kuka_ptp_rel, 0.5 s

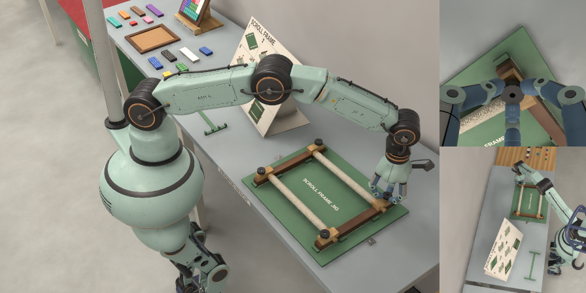R joints 46 64 48 4 65 108, 471 -491 65, 0 1 -100, -91 -42 0, 20, tips 0 -18 146, 15 9 145, -15 9 145. Torso joints 314. Base. Camera -298 -1018 1047, 33 67 -66, 86 -51 -10

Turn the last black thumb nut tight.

PTP_REL {A1 0.02, A2 -0.56, A3 1.10, A4 0.02, A5 -0.78, A6 53.16}
GRIP(5.0)
